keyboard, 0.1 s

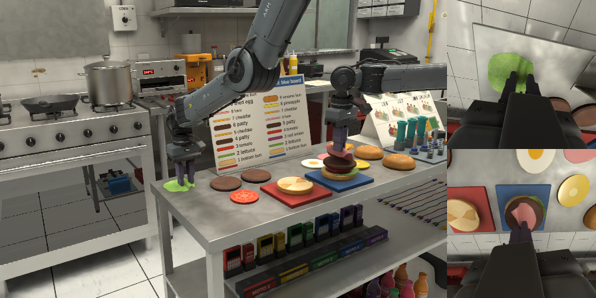R 343 335 1039, 1 100 0, 78 -1 63, 4. L -135 433 1048, 0 100 0, 86 0 51, 24. Base. Camera 1246, -1 30 95, 100 3 0

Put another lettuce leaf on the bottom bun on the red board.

R> a6 f5 s5 L> x10
